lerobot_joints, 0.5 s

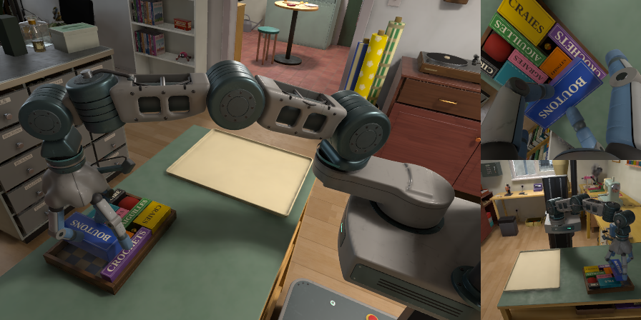R joints -4 -33 67 35 0 79 -53, 655 338 106, -1 -1 -100, -1 100 -1, 34, tips 0 -27 156, 97 0 156, 0 26 156, -97 0 156. Torso joints 588. Base. Camera 229 616 605, 29 -76 -58, -91 -41 8
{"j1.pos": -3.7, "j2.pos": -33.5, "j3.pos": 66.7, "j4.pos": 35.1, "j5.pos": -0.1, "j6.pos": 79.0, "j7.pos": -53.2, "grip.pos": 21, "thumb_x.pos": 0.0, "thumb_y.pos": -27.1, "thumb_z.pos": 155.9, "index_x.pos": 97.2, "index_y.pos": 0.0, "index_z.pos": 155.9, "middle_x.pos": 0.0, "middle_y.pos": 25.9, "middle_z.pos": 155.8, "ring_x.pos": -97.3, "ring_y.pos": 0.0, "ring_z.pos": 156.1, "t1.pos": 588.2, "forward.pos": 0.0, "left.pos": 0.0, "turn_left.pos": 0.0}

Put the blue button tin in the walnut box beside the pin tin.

{"j1.pos": -14.2, "j2.pos": -21.5, "j3.pos": 71.5, "j4.pos": 26.5, "j5.pos": -0.2, "j6.pos": 82.3, "j7.pos": -56.5, "grip.pos": 12, "thumb_x.pos": 0.0, "thumb_y.pos": -16.7, "thumb_z.pos": 151.5, "index_x.pos": 97.6, "index_y.pos": 0.0, "index_z.pos": 155.6, "middle_x.pos": 0.0, "middle_y.pos": 8.3, "middle_z.pos": 147.3, "ring_x.pos": -97.0, "ring_y.pos": 0.0, "ring_z.pos": 156.2, "t1.pos": 588.3, "forward.pos": 0.1, "left.pos": 0.0, "turn_left.pos": 0.0}
